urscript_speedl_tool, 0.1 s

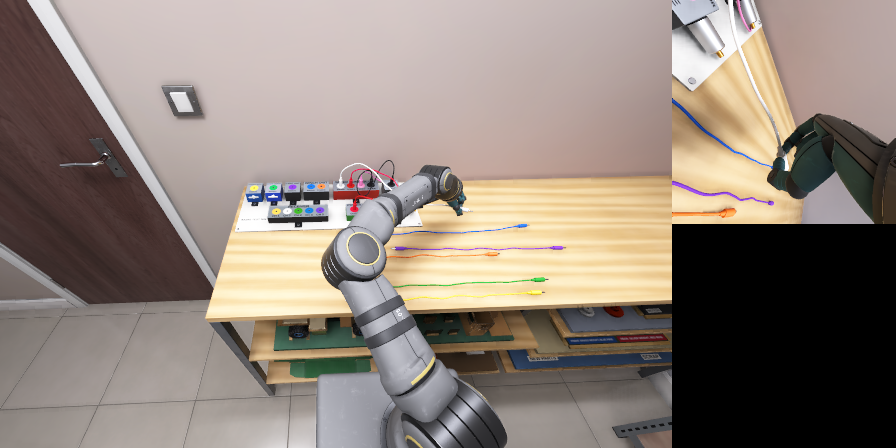R 363 540 560, 57 79 -22, 36 0 93, 2, tips 15 27 90, 16 47 91, 6 37 53. Base. Camera 645, 0 73 68, 100 0 0

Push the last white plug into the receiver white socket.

speedl(in_tool([-0.006, -0.004, -0.004, 0.00, 0.00, 0.00]), a=5)
rq_move(255)
set_thumb([0.000, 0.000, 0.000])
set_index([0.000, 0.000, 0.000])
set_middle([0.000, 0.000, 0.000])
set_base([0.000, 0.000, 0.00])
